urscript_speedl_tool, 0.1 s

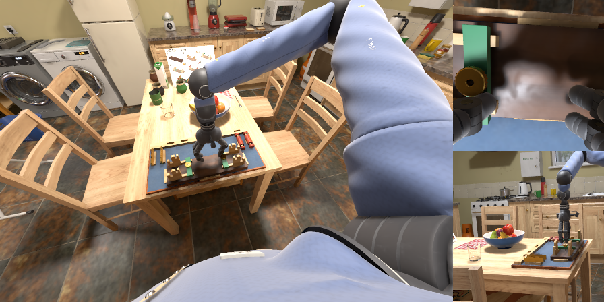R -76 581 476, 0 100 0, -97 0 -25, 72, tips 0 -44 176, 15 50 178, -15 50 178. Base. Camera 671, 0 76 65, 100 0 0

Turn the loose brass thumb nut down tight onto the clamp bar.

speedl(in_tool([0.041, -0.055, 0.000, 0.00, 0.00, 0.00]), a=5)
rq_move(116)
set_thumb([0.000, -0.012, 0.001])
set_index([0.000, 0.000, 0.000])
set_middle([0.000, 0.000, 0.000])
set_base([0.000, 0.000, 0.00])
